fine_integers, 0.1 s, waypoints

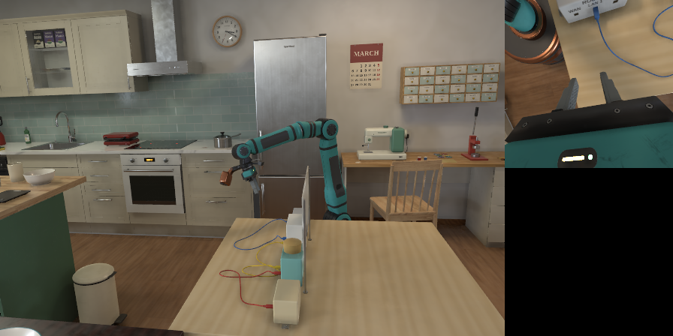R 541 -320 197, -9 33 -94, 97 25 0, 41. Base. Camera 2348 537 776, -88 -43 -22, -43 90 -4
54074,-31994,19740,-17431,-22511,-3025,4122,0,0,0

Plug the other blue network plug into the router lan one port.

54061,-32198,19924,-17411,-22534,-3096,4122,0,-2,5
